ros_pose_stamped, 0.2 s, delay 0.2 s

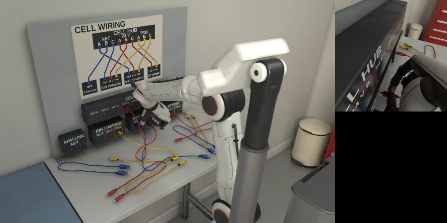R 684 -103 49, 43 15 -89, -1 -98 -18, 0, tips 22 53 154, 28 79 157, 9 65 88, -14 62 79, -31 60 72. Base. Camera -317 573 772, 69 -55 -47, -62 -79 1
pose: {position: {x: 0.6842, y: -0.1029, z: 0.0486}, orientation: {x: -0.972, y: 0.026, z: -0.219, w: 0.085}}
gripper: {position: 0.0000}
thumb: {thumb_x: 0.0220, thumb_y: 0.0529, thumb_z: 0.1539}
index: {index_x: 0.0282, index_y: 0.0786, index_z: 0.1575}
middle: {middle_x: 0.0093, middle_y: 0.0645, middle_z: 0.0885}
ring: {ring_x: -0.0145, ring_y: 0.0617, ring_z: 0.0790}
little: {little_x: -0.0314, little_y: 0.0597, little_z: 0.0719}
base: {forward: 0.0000, left: 0.0000, turn_left: 0.000}

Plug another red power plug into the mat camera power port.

pose: {position: {x: 0.6921, y: -0.0994, z: 0.0490}, orientation: {x: -0.971, y: 0.047, z: -0.220, w: 0.080}}
thumb: {thumb_x: 0.0286, thumb_y: 0.0745, thumb_z: 0.1420}
index: {index_x: 0.0307, index_y: 0.0564, index_z: 0.1423}
middle: {middle_x: 0.0093, middle_y: 0.0645, middle_z: 0.0886}
ring: {ring_x: -0.0146, ring_y: 0.0622, ring_z: 0.0780}
little: {little_x: -0.0307, little_y: 0.0596, little_z: 0.0723}
base: {forward: 0.0001, left: 0.0000, turn_left: 0.000}
